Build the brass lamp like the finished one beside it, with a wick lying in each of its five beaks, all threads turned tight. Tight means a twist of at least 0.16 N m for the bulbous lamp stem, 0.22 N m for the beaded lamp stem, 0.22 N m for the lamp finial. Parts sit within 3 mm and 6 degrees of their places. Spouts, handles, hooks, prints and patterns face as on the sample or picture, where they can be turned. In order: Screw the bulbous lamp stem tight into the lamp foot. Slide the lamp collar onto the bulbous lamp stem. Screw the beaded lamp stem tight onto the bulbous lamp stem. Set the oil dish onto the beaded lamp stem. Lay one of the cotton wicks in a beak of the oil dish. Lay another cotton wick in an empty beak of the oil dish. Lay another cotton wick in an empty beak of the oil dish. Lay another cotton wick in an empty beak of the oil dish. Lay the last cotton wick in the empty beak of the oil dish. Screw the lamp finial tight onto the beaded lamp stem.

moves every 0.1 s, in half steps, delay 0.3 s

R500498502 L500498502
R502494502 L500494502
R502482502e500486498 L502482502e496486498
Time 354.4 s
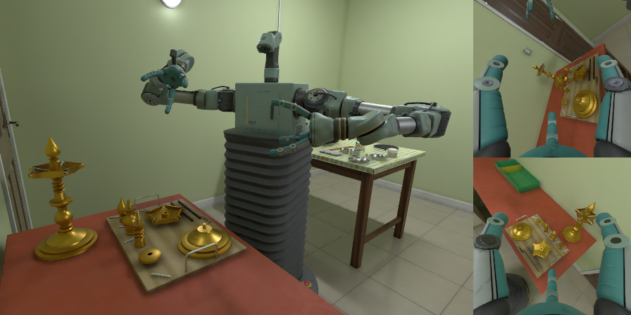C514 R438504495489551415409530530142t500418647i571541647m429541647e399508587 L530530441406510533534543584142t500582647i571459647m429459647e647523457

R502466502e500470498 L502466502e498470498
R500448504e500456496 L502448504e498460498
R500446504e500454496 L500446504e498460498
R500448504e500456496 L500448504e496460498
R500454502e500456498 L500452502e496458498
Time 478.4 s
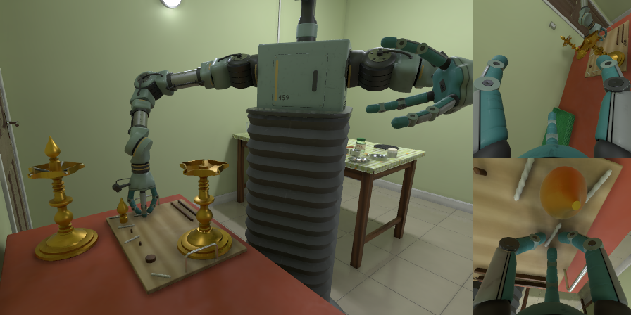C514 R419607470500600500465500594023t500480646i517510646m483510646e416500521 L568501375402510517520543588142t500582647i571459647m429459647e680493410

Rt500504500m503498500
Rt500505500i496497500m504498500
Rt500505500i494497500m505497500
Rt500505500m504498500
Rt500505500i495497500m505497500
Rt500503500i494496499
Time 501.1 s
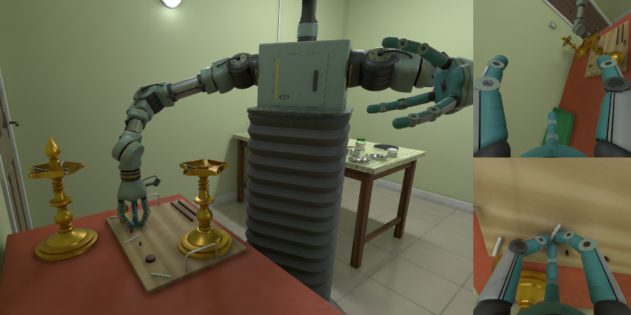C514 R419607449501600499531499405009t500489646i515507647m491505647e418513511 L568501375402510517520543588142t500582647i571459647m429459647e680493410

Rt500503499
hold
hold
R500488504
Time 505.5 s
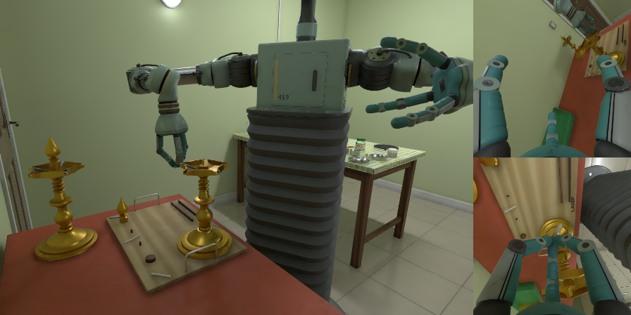C514 R452560447507600500600493500002t500491645i508505644m494505645e414495509 L568501375402510517520543588142t500582647i571459647m429459647e680493410

R473620489499500508500
R481620484e510552461
R492614479499500506500
R498600480
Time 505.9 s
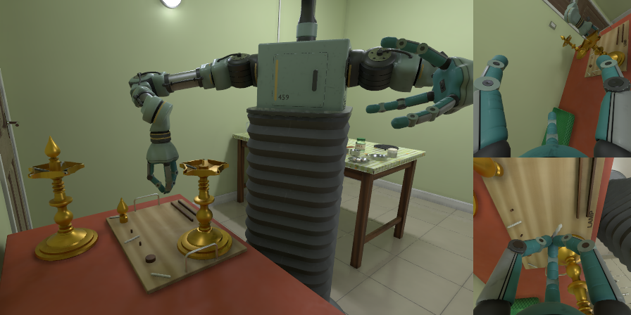C514 R445582447503600500600497501002t500491645i508505644m494505645e415503509 L568501375402510517520543588142t500582647i571459647m429459647e680493410

R503576486
R503550494
R502532500
R500522504
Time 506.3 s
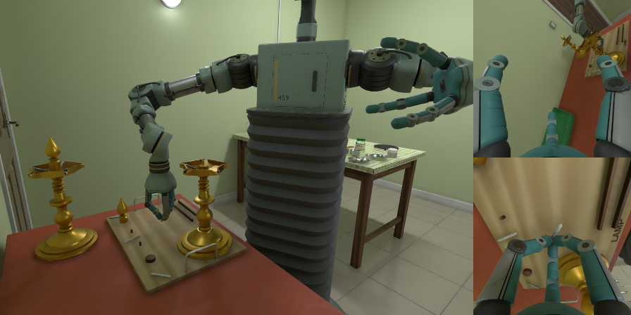C514 R443602444500600501600500501002t500491645i508505644m494505645e417513502 L568501375402510517520543588142t500582647i571459647m429459647e680493410

R500514502
hold
hold
hold
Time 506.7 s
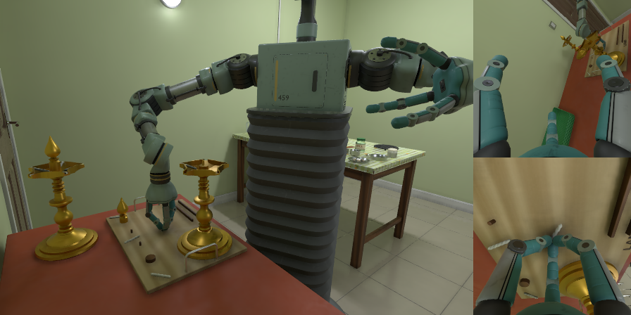C514 R444607443500600500600500500002t500491645i508505644m494505645e418516501 L568501375402510517520543588142t500582647i571459647m429459647e680493410

R502486500500498500500t500502499i498498499m502497498
R504474500t500497500i502501500m497500500
R504466500t500491501i507504502m490504501
R502468502t500490501i509505502m489505501
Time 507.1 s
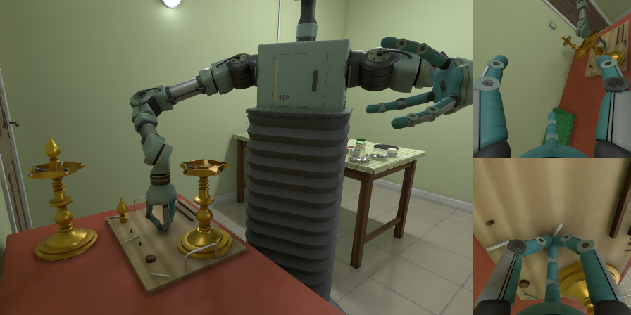C514 R444606443500600500600500501002t500491645i508505644m494505645e418516501 L568501375402510517520543588142t500582647i571459647m429459647e680493410

hold
R500490502m495503501
hold
hold
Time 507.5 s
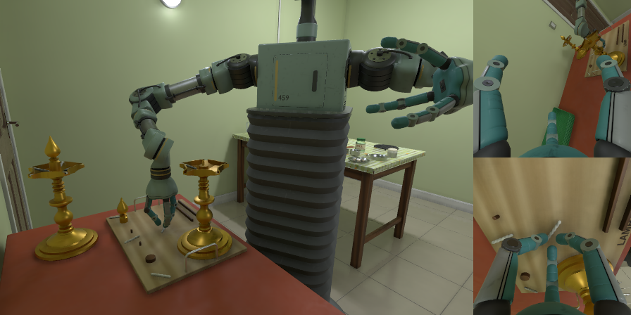C514 R444602443500600500600500501021t500481646i516509646m485509646e418513502 L568501375402510517520543588142t500582647i571459647m429459647e680493410

R502514500500504500500
R502528498500510502500
R504534498
R502528498498506500500
hold
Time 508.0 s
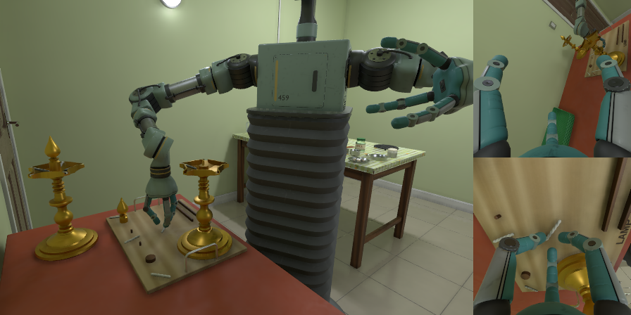C514 R444604443500600500600500499024t500480646i517510647m483510646e418515501 L568501375402510517520543588142t500582647i571459647m429459647e680493410

R500506502
hold
hold
Rt500500501
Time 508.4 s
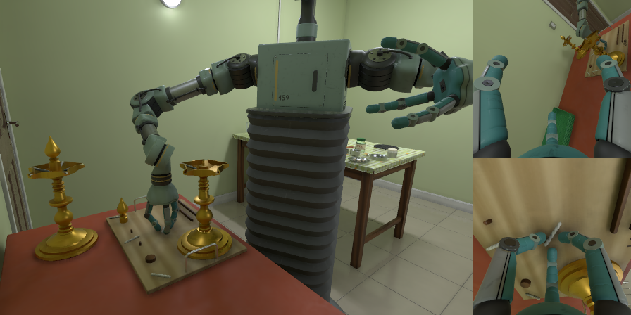C514 R445607442500600500600500496024t500480646i517510646m483510646e419517500 L568501375402510517520543588142t500582647i571459647m429459647e680493410

Rt500503501i497498501m503498501
Rt500504500
Rt500505500i496497500m504497500
Rt500506499i494497499m506497499
Rt500505500m506497499
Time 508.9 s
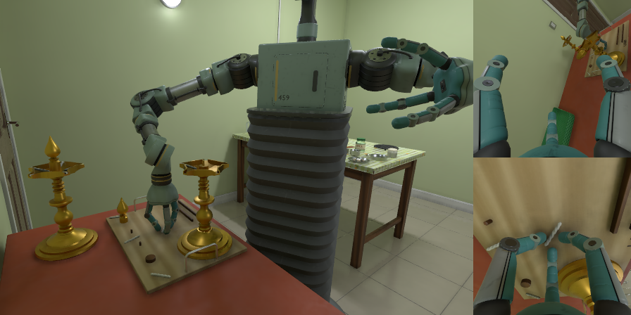C514 R445607442500600500600500496023t500481647i517510647m483510647e419517500 L568501375402510517520543588142t500582647i571459647m429459647e680493410

Rt500505500m506497499
R496506502t500503500i494498500m504498500
hold
hold
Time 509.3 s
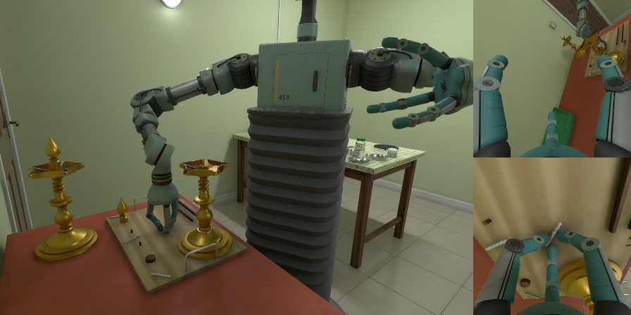C514 R445607443501600500600499496012t500488647i516508647m489506647e419517500 L568501375402510517520543588142t500582647i571459647m429459647e680493410

Ri494497499
Rt500504498i493496497m506497497
Rt500506497i491495495m508495495
hold
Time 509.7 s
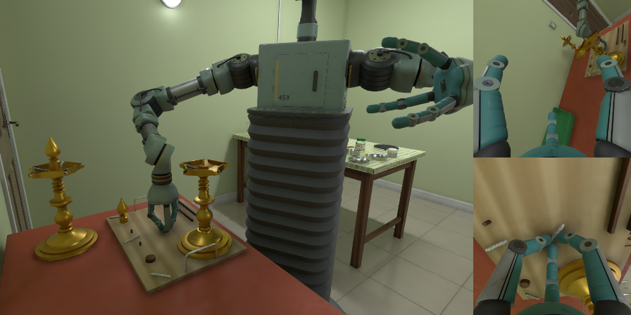C514 R445607443501600501600499496009t500489647i514508647m491506647e419517500 L568501375402510517520543588142t500582647i571459647m429459647e680494410

Ri494496497
Rm504496498
hold
hold
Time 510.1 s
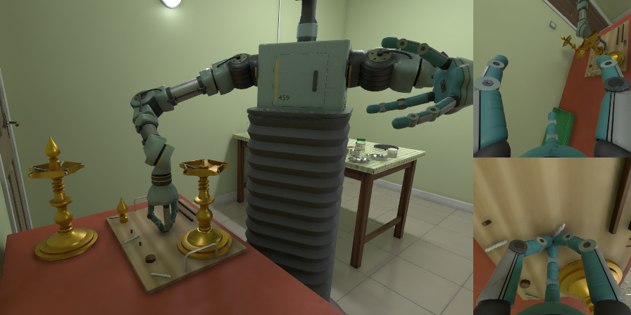C514 R445607443500600500600500496002t500492645i509507645m495505645e419517500 L568501375402510517520543588142t500582647i571459647m429459647e680494410

hold
R498492502
R498476502
R497452506500498500500
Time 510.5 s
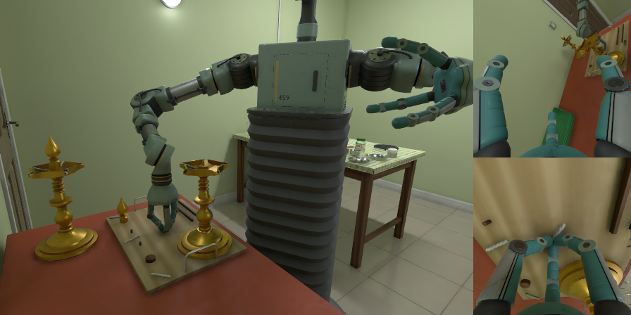C514 R445607443500600500600500496002t500492645i509507645m495505645e419517500 L568501375402510517520543588142t500582647i571459647m429459647e680493410

R499428512
R502406520500496498500e484446525
R504390522500496496500e483438529
R510382521501494494500
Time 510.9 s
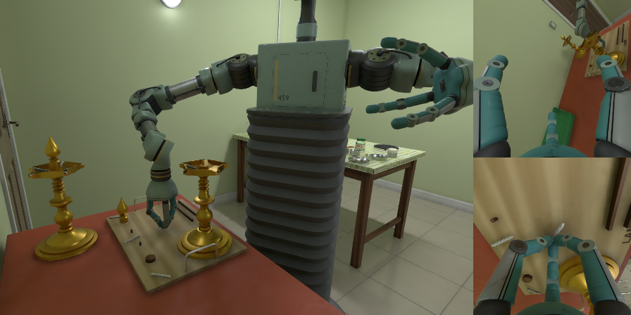C514 R444601443500600500600500497001t500492645i509506645m495505646e418513502 L567501375402510517520543588142t500582647i571459647m429459647e680493410

R516382518501494494500
R523382512501492494500
R529384507501492494500
R540386500501492494500
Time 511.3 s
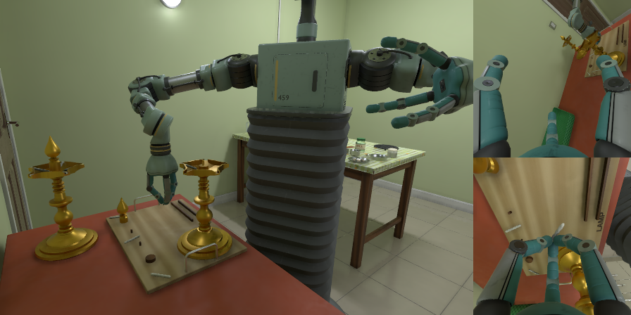C514 R446577447503600500600497501001t500492645i509506645m495505646e415502508 L568501375402510517520543588142t500582647i571459647m429459647e680493410

R549390495501494494500
R558396483501492492500
R567404476503492492500
R577416467503492494500e503476408
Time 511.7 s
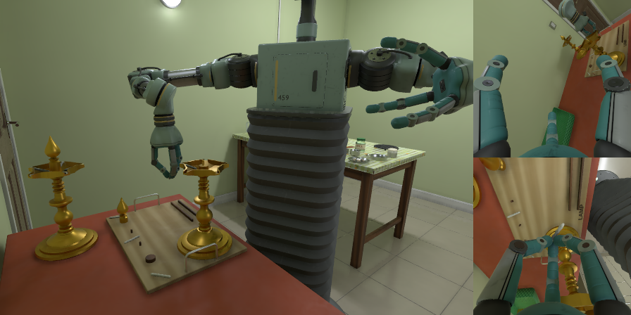C514 R454557447507600500600493505001t500492645i509506645m495505646e414495508 L568501375402510517520543588142t500582647i571459647m429459647e680493410

R584428460501494494500
R585448454
R581470455500496496500
R561496468
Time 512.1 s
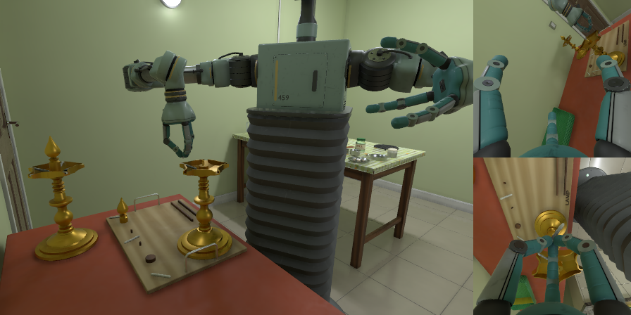C514 R468542440510599501599490510001t500492645i509506645m495505646e414491494 L568501375402510517520543588142t500582647i571459647m429459647e680493410

R538514481500498498500
R516516496
R504508500498500498500
hold
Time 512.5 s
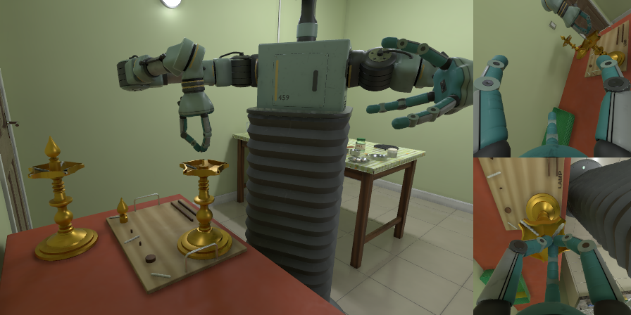C514 R478541434511599502599489511001t500492645i509506645m495505646e418492478 L568501374402510517520543588142t500582647i571459647m429459647e680493410

hold
hold
hold
hold
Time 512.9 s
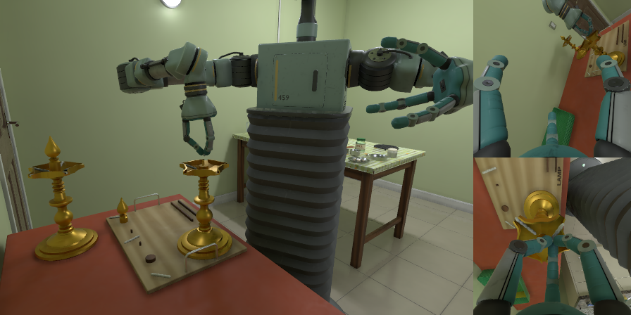C514 R478542434512599501599488511001t500492645i509506645m495505646e418493478 L568501375402510517520543588142t500582647i571459647m429459647e680493410

hold
R499500506
hold
hold
R500498502
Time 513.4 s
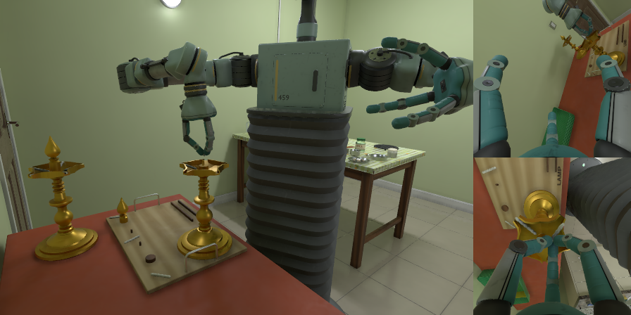C514 R478542434512599501599488511001t500492645i509506645m495505646e418493478 L568501375402510517520543588142t500582647i571459647m429459647e680493410

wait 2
R487482507
R474470516
R447482531500500502500
R427510545500500504500
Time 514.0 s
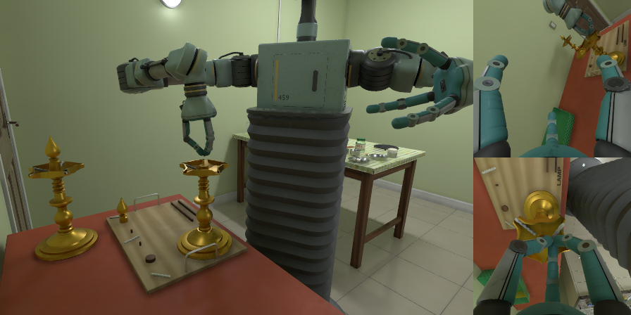C514 R477541434512599501599488511001t500492645i509506645m495505646e417493478 L568501375402510517520543588142t500582647i571459647m429459647e680493410

R415546552499500506500
R415568550499500506500
R420588541499500506500
R427598533499500506500
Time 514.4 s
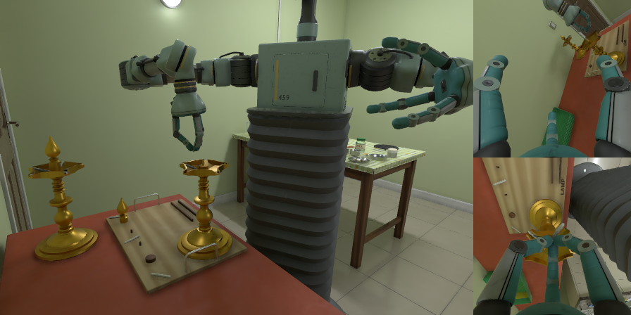C514 R467543441510599501599490511001t500492645i509506645m495505646e414491493 L568501375402510517520543588142t500582647i571459647m429459647e680493410

R435606524499500508500
R444610517499500508500
R455614508499500508500
R464618501499500508500e505538492
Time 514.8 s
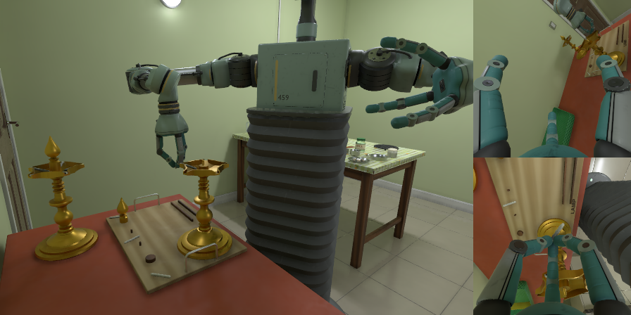C514 R453560447507600501599493512001t500492645i509506645m495505646e414496508 L568501375402510517520543588142t500582647i571459647m429459647e680493410

R473622489e506544474
R482620482497500506500
R492612479
R498600480500500504500
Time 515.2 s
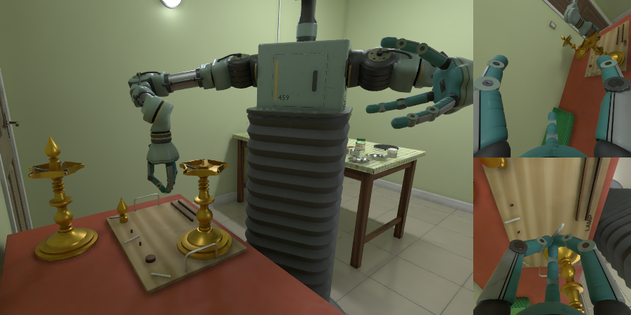C514 R445582447503600501599497512001t500492645i509506645m495505646e415503508 L568501375402510517520543588142t500582647i571459647m429459647e680493410

R501576486500500504500
R503552494
R502532502
R502522502
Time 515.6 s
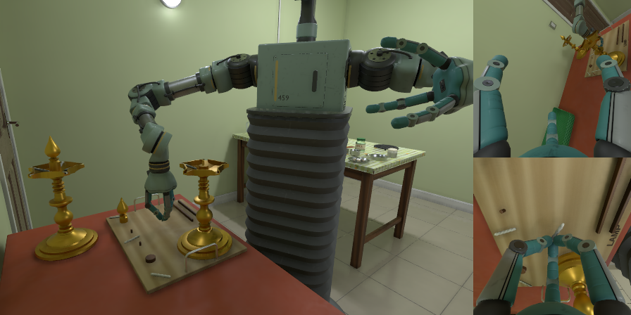C514 R444602443501600501599499512001t500492645i509506645m495505646e417513501 L568501375402510517520543588142t500582647i571459647m429459647e680493410

R500512502
hold
hold
R500498502
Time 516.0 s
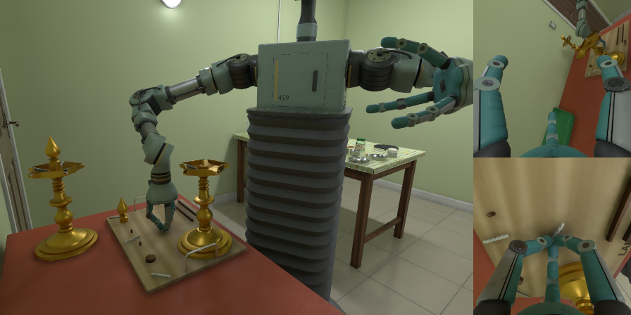C514 R444607443500600501599500512001t500492645i509506645m495505646e418516500 L568501375402510517520543588142t500582647i571459647m429459647e680493410

hold
R500496502
R502488504500506500500t500500499i500499499m500498498
R504476504500510500500t500493501i505502501m493502500
R504468504t500489501i508504501m489505501
R502468502500506500500t500489501i508504502m489505502
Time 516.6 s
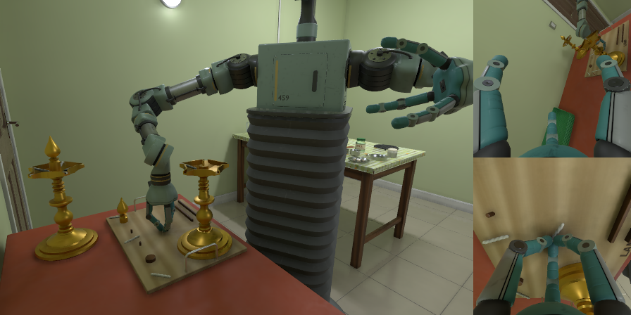C514 R444607443500600500599500512001t500492645i509506645m495505646e418515500 L568501375402510517520543588142t500582647i571459647m429459647e680493410

R502478502t500494500
hold
hold
hold
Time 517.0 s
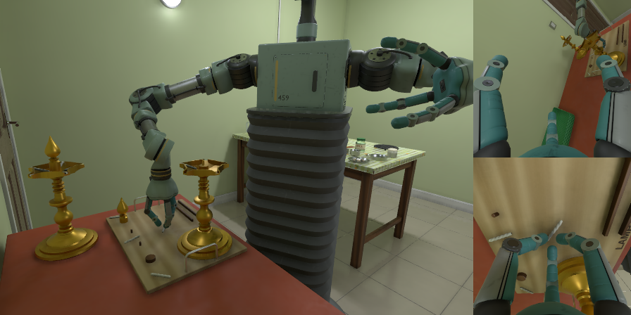C514 R444602443500600500600500506023t500480646i516510646m484509647e418513501 L568501375402510517520543588142t500582647i571459647m429459647e680493410

R502514502498506500500t500500501
R504528504498512500500
R504536504
R502528502
R500516502
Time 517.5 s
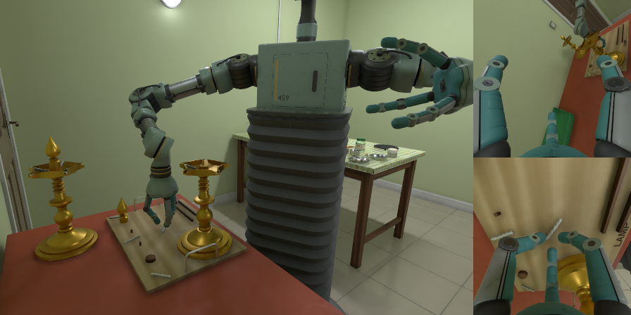C514 R445604443500600500600500503024t500480647i517510647m483510647e418515502 L568501375402510517520543588142t500582647i571459647m429459647e680493410

hold
hold
hold
hold
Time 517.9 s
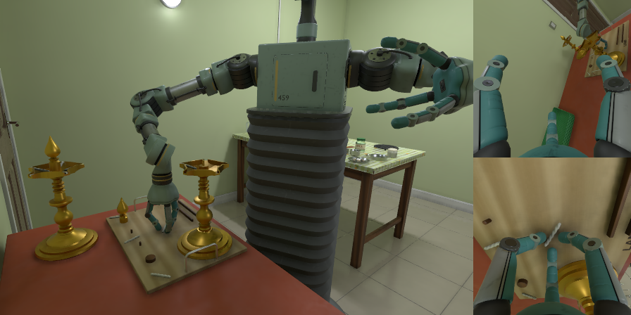C514 R445607444500600500600500501024t500480647i517510647m483510647e419516501 L568501375402510517520543588142t500582647i571459647m429459647e680493410

Rt500505500i496497500m504497500
hold
Rt500506500m505497500
Rt500507500i495497500m505497500
Rt500507499i495497500m505497500
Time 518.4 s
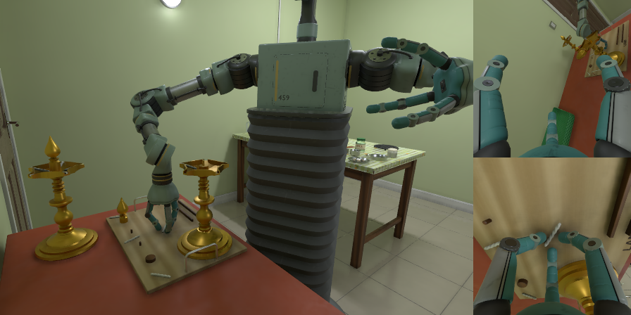C514 R445607444500600500600500501020t500482647i516509647m485509647e419516501 L568501375402510517520543588142t500582647i571459647m429459647e680493410

Rt500504499i497498500m502499500
Rt500507497i494496497m506496497
Rt500512495i490494494m511494494
Rt500514494i487493492m514492492
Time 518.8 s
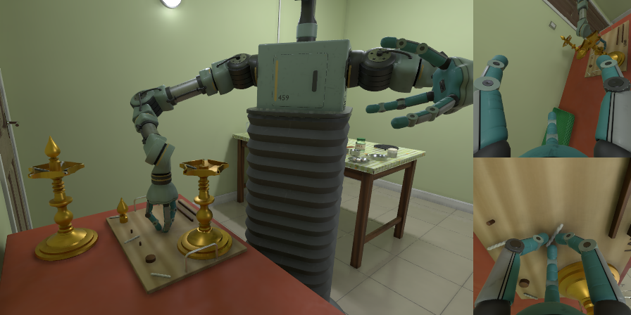C514 R444607444499600500600501500010t500485648i511506647m490506647e419516501 L568501375402510517520543588142t500582647i571459647m429459647e680493410

Rt500509496i493496495m508495495
Rt500504498i497498498m503498498
Rt500504498
hold
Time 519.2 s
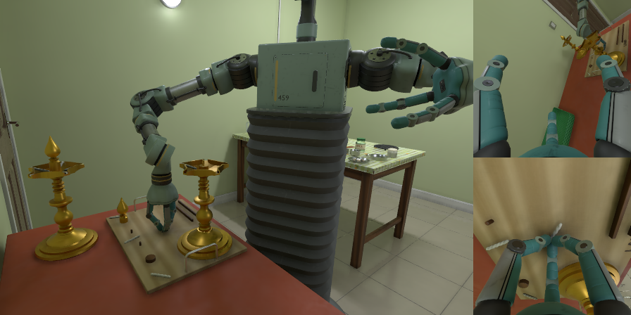C514 R444607443499600500600501501000t500490646i506504645m494504645e419516501 L568501375402510517520543588142t500582647i571459647m429459647e680493410

hold
R504490502
R504476504500500498500
R501450506
R499428512500500498500
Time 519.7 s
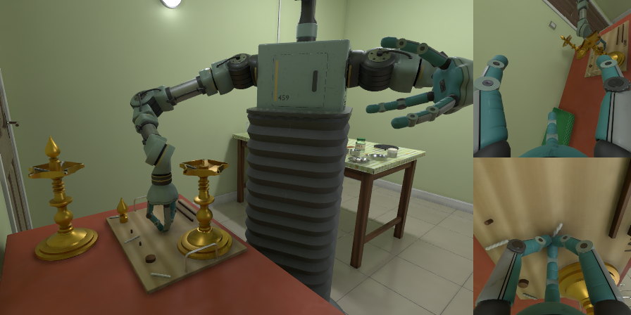C514 R445607444500600500600500501001t500490646i507504645m494504645e419516501 L568501375402510517520543588142t500582647i571459647m429459647e680493410

R500406518500500496500e484444525
R504392522
R510384521501502494500
R516382520501502494500
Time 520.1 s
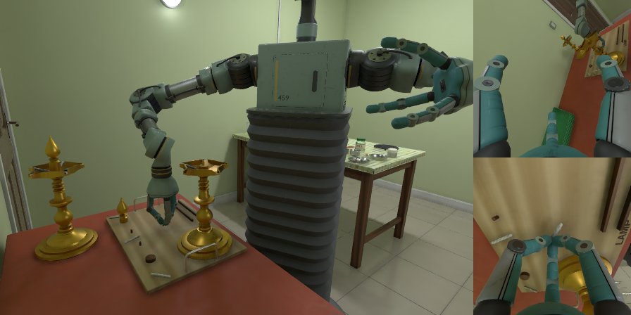C514 R445596445501600500600499501001t500490645i507504645m494504645e417510505 L568501375402510517520543588142t500582647i571459647m429459647e680493410

R523382514501502494500
R529382507501500494500
R538386500501500494500
R547390492501500492500
